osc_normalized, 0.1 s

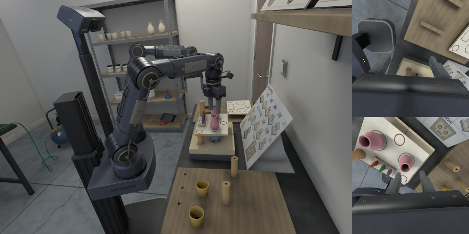R 501 -113 247, 0 0 -100, 35 -94 0, 43. L 489 255 236, -1 -10 -99, 100 -4 0, 90. Base. Camera 249 -915 644, 7 89 -45, 98 -14 -12

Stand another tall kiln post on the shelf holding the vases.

[0.014, -0.152, -0.050, 0.002, 0.000, -0.018, 0.22, 0.000, -0.002, 0.000, 0.000, 0.000, 0.000, -0.64, 0.000, 0.000, 0.000]
